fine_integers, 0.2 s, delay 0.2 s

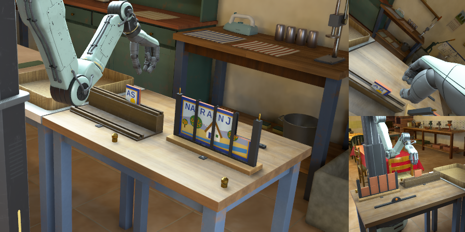R 632 -9 234, 3 -6 -100, 97 -22 4, 24, tips 19 34 149, 31 78 150, 8 78 150, -14 48 80. Base. Camera -867 -949 718, 83 44 -35, 49 -87 7
63207,-921,23369,24073,19147,-264,2445,1933,3439,14851,3096,7797,14982,817,7790,15016,-1356,4845,7972,0,0,0

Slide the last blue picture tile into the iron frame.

64075,4000,18976,24078,19181,-210,2491,1966,3383,14845,3099,7802,14981,820,7796,15013,-1354,4845,7982,2,0,0
